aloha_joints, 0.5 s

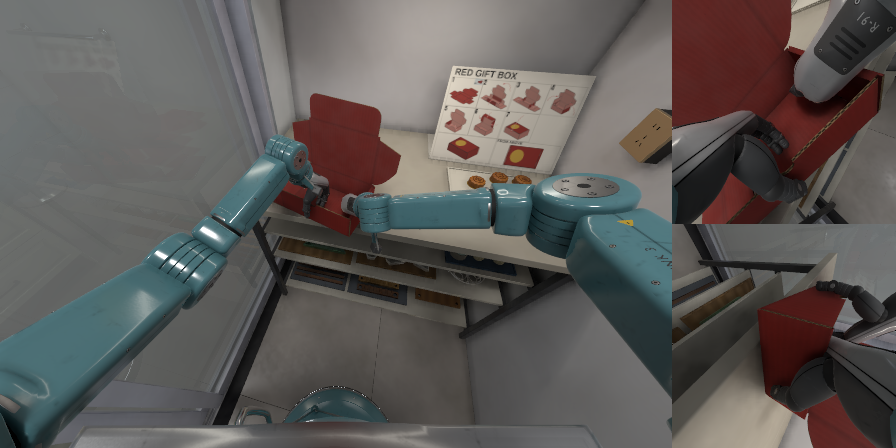R joints 87 20 -106 90 19 -60 19, 627 -89 829, 61 -52 -60, 51 84 -20, 5, tips 16 38 123, 21 59 124, 5 58 123. L joints 62 2 -37 62 29 -80 -1, 624 63 824, -15 14 -98, -83 52 20, 53, tips 15 -12 124, 20 -79 125, 5 -79 125. Torso joints 254. Base. Head 0 50. Camera 164 1 1304, 64 0 -77, 0 -100 0
[1.087, 0.041, -0.648, 1.085, 0.509, -1.391, -0.021, 0.55, 0.015, -0.012, 0.124, 0.020, -0.079, 0.125, 0.005, -0.079, 0.125, 1.521, 0.353, -1.857, 1.564, 0.330, -1.044, 0.327, 0.05, 0.016, 0.038, 0.123, 0.021, 0.059, 0.124, 0.005, 0.058, 0.123, 0.254, 0.000, 0.000, 0.000, -0.001, 0.881]

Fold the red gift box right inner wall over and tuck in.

[1.098, 0.025, -0.656, 1.043, 0.508, -1.392, -0.027, 0.53, 0.015, -0.014, 0.124, 0.021, -0.081, 0.126, 0.005, -0.079, 0.125, 1.510, 0.357, -1.873, 1.559, 0.289, -1.045, 0.335, 0.00, 0.017, 0.052, 0.118, 0.020, 0.050, 0.121, 0.005, 0.055, 0.122, 0.254, -0.003, -0.026, 0.000, -0.001, 0.881]
